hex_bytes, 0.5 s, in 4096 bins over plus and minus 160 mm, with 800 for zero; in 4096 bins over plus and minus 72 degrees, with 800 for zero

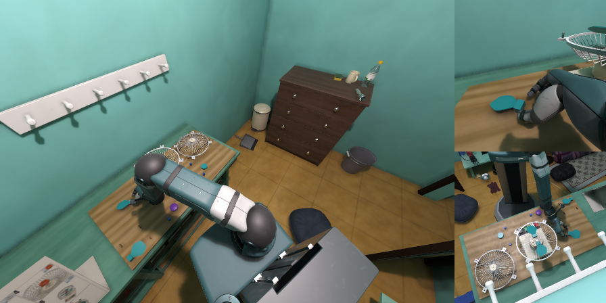R -539 844 352, -67 69 -27, -38 0 93, 23, tips 15 20 125, 15 73 125, 6 44 74. Base. Camera 1666, 0 77 64, 100 0 0

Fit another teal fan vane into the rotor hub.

81B7DE90580A8387F2C26800800800800800800800800800800800800
